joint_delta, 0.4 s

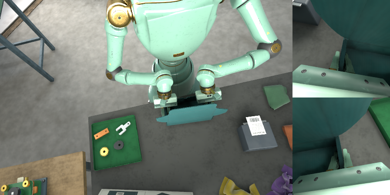R joints 26 26 -52 121 33 -115 95, 451 -141 26, 61 -12 -78, -7 -99 10, 14. L joints 62 27 -91 113 49 -106 116, 470 80 21, 60 3 -80, -8 -99 -9, 13. Torso joints 295. Base. Camera 738 -169 941, -42 -5 -91, 18 97 -14

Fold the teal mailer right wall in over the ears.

R509506479471492523505497 L496495493490485497504497 B500500500
